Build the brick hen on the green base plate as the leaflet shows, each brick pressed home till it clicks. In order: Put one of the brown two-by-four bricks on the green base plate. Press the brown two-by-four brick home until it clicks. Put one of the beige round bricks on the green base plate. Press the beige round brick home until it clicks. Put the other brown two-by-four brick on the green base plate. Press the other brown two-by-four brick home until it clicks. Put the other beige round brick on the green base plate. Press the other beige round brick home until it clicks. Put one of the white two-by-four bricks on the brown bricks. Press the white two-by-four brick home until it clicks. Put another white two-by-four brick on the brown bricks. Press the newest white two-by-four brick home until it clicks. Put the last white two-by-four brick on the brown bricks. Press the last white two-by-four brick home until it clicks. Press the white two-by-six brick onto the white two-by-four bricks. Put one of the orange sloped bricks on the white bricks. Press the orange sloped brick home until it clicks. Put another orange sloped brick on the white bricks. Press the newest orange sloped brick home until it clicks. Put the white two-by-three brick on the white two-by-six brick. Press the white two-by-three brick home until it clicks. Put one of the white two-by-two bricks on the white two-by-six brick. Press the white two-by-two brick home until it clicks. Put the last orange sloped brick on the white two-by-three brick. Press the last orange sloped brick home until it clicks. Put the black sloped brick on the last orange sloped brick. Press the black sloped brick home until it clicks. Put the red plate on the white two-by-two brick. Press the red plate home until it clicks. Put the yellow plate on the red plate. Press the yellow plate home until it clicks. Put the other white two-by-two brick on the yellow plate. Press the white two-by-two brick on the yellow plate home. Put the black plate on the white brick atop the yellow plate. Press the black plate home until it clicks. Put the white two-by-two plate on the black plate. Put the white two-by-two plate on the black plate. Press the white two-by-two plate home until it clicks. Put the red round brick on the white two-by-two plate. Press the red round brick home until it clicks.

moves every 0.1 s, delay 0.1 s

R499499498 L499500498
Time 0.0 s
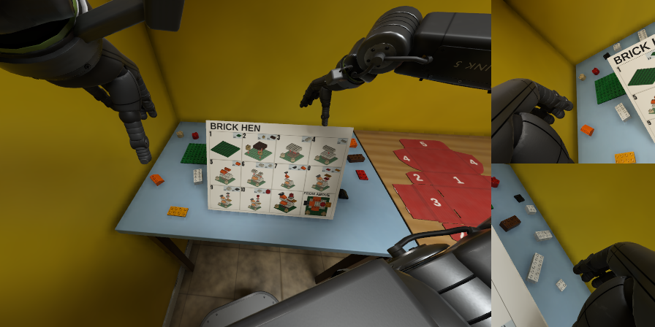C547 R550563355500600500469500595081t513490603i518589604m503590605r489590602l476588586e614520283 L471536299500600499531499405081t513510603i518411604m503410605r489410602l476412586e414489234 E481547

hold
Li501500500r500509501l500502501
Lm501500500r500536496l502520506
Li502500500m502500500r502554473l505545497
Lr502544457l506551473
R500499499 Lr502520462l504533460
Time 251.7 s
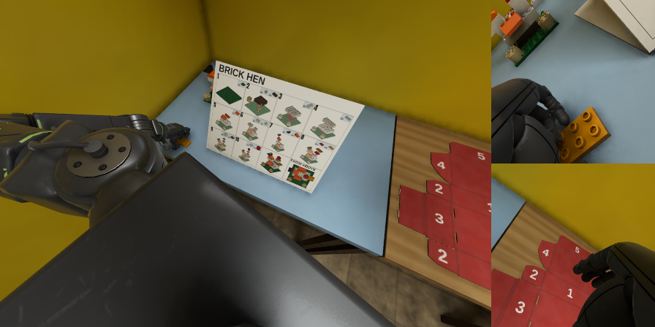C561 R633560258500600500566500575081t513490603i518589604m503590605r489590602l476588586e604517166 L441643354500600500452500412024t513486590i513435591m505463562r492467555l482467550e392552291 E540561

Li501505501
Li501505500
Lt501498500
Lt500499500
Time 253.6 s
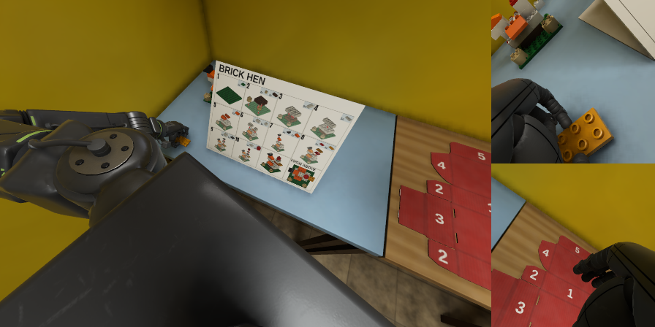C561 R633560258500600500566500575081t513490603i518589604m503590605r489590602l476588586e604517166 L441640354500600500452500412017t514481591i514441591m505462554r492466549l482466544e391549290 E540561

L500486499
L500491499
hold
hold
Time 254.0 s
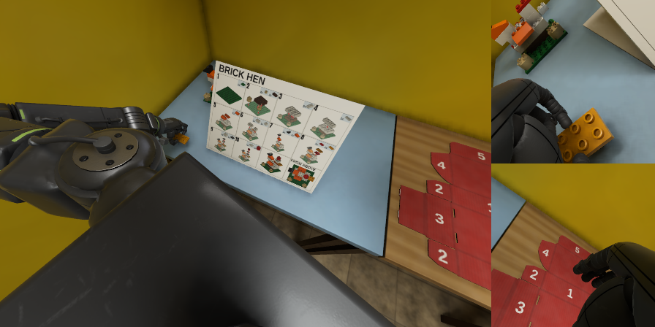C561 R633560258500600500566500575081t513490603i518589604m503590605r489590602l476588586e604517166 L441636354500600500452500412017t514481591i514441591m505462554r492465548l482465544e391545290 E540561

hold
hold
L507485515500493500500e500503503
L514470530500486499500e502505510
L521460545499484498500e505504522
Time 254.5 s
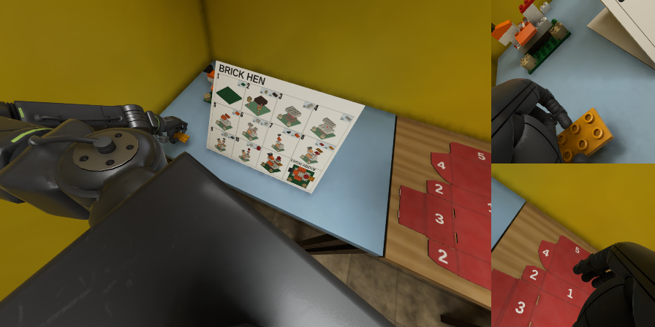C561 R633560258500600500566500575081t513490603i518589604m503590605r489590602l476588586e604517166 L443632357500600500457500410017t514481591i514441591m505462554r492465548l482465544e392546291 E540561

R500500500 L524458553499487498500e508505531
L525461558499494498500
L526464562500500498500
L526468564500505498500
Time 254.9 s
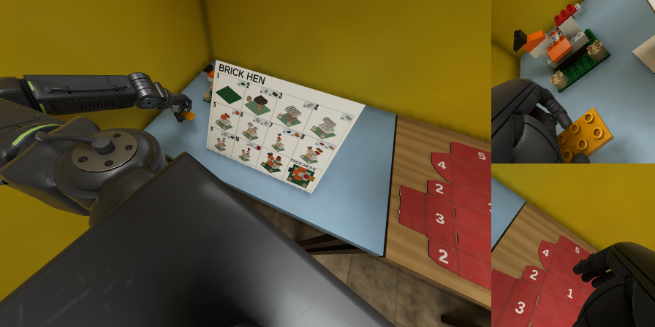C561 R633560258500600500566500575081t513490603i518589604m503590605r489590602l476588586e603517166 L451620375502600498466499406017t514481591i514441591m505462554r492465548l482465544e395546302 E540561

L526470565500508498500
L526473566500510498500
L526475566501512499500
L527476567501513499500
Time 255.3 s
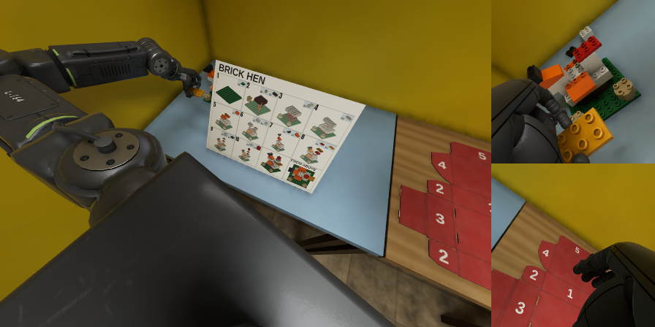C561 R633560258500600500566500575081t513490603i518589604m503590605r489590602l476588586e603517166 L459611395504600497457499410017t514481591i514441591m505462554r492465548l482465544e403549318 E540561

L529477566501513499500
L533480565500512500500
L539484559499510501500e560508553
L549494540498503502500
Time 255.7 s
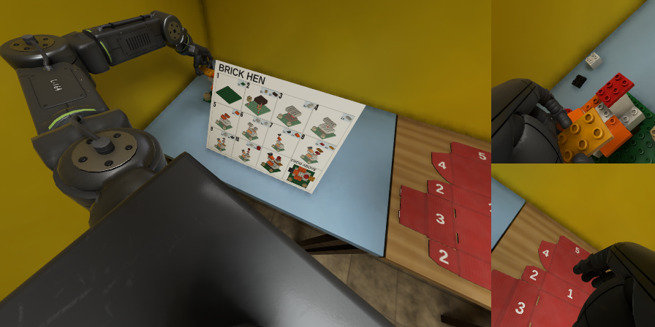C561 R633560258500600500566500575081t513490603i518589604m503590605r489590602l476588586e603517166 L469605416504600495445498416017t514481591i514441591m505462554r492465548l482465544e419553334 E540561

L555505519497496503500
L553513499498490504500
L544517488498488504500
L529522487498491503500
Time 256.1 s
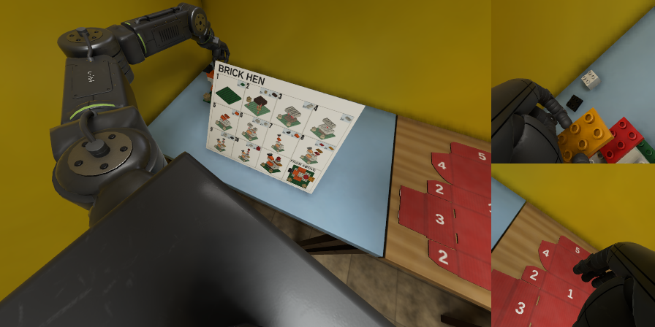C561 R633560258500600500566500575081t513490603i518589604m503590605r489590602l476588586e603517165 L484608419502600491449494414017t514481591i514441591m505462554r492465548l482465544e429554341 E540561

L516526492497495503500
L506526497
L502522499498499501500
L500514499
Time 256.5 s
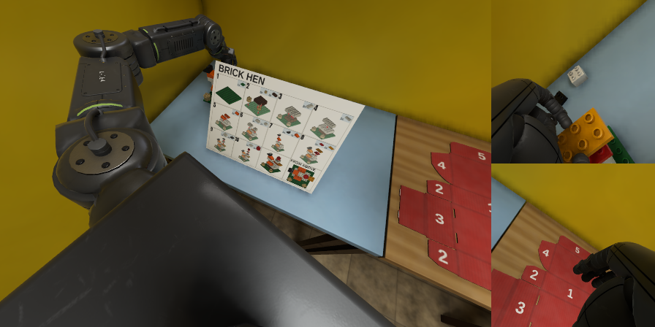C561 R633560258500600500566500575081t513490603i518589604m503590605r489590602l476588586e603517166 L489615417499599489455490411017t514481591i514441591m505462554r492465548l482465544e433556343 E540561

hold
hold
hold
hold
